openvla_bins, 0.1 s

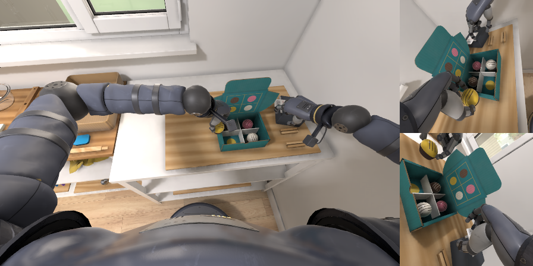R 329 -63 613, 11 20 97, -65 -73 22, 31, tips 15 15 124, 15 79 125, 6 43 74, -10 40 66, -22 39 60. L 69 -29 586, -3 54 84, -68 60 -41, 24, tips 15 -20 124, 15 -75 126, 6 -43 68, -10 -41 61, -22 -40 55. Base. Camera 639, 0 -51 -86

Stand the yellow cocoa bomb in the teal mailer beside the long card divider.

136 130 129 125 131 142 83 128 128 128 128 128 128 128 128 128 128 128 128 128 128 128 142 131 132 127 129 132 24 128 128 128 128 128 128 128 128 128 128 128 128 128 128 128 128 128 128
